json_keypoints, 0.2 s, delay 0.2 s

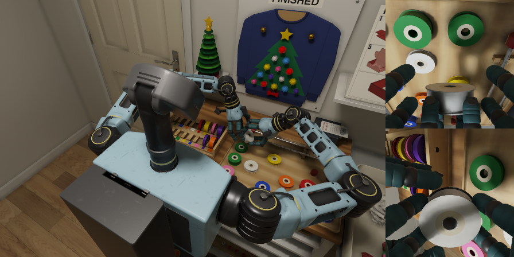R 501 -82 126, -2 71 -70, 2 -70 -71, 41, tips 19 -28 130, 19 29 131, -19 29 130, -19 -29 131. L 499 -52 132, 1 -39 -92, 100 3 0, 67, tips 19 42 131, 19 -41 131, -19 -41 131, -19 41 131. Base. Camera -216 -259 802, 63 40 -66, 51 -86 -4
{"right": {"points": [503.3, -167.5, 210.0, 500.7, -60.9, 147.1, 501.9, -103.5, 104.0], "thumb": [19.2, -28.0, 130.1], "index": [18.6, 28.8, 130.6], "middle": [-18.6, 29.2, 130.5], "ring": [-18.6, -28.7, 130.7]}, "left": {"points": [498.5, -5.7, 242.9, 542.8, -51.0, 132.2, 456.0, -53.4, 132.5], "thumb": [18.6, 42.1, 130.9], "index": [18.6, -41.0, 131.2], "middle": [-18.6, -41.2, 131.0], "ring": [-18.6, 40.9, 131.1]}, "base": [0.0, 0.0, 0.000]}

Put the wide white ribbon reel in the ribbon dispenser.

{"right": {"points": [503.3, -167.3, 210.1, 500.8, -65.8, 142.0, 501.7, -98.3, 109.3], "thumb": [18.7, -16.2, 127.4], "index": [19.6, 9.8, 125.6], "middle": [-17.6, 10.2, 125.5], "ring": [-17.6, -9.7, 125.7]}, "left": {"points": [498.5, -10.5, 230.3, 534.6, -56.1, 119.6, 464.6, -58.0, 119.8], "thumb": [18.6, 32.9, 131.2], "index": [18.6, -32.3, 131.2], "middle": [-18.6, -32.5, 131.0], "ring": [-18.6, 32.2, 131.1]}, "base": [-0.1, -0.2, 0.000]}
